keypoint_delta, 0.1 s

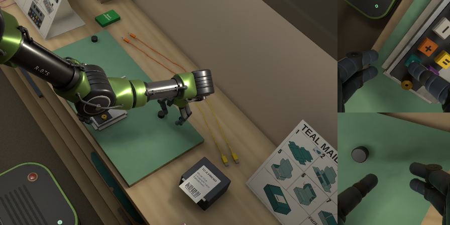R 130 1123 817, 0 100 0, 82 0 -57, 40, tips 0 -29 146, 12 28 147, -12 28 147. L -148 1142 816, -4 99 -10, 40 11 91, 38, tips 0 27 145, 12 -27 147, -12 -28 146. Base. Camera 1215, 8 80 59, 99 -10 0

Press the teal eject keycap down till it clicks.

R501500500496501503503501498t500500500i500499500m500500500 L500505500499501502496498494t500502501i500500500m500500500 B500500500
